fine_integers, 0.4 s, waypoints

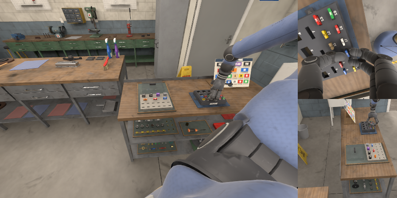R 340 -851 62, 0 5 -100, -55 84 5, 8, tips 0 -17 159, 15 15 160, -15 12 159. Base. Head -37 40. Camera 119 -61 611, 61 -46 -65, -61 -80 0
34009,-85125,6165,-8941,29966,811,809,0,-1690,15855,1517,1505,16028,-1517,1233,15915,0,0,0,-6502,7003

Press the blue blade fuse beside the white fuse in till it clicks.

34016,-85159,6435,-8941,29968,811,1185,0,-1738,15850,1517,1692,16032,-1517,1589,15947,0,-3,0,-6477,7006
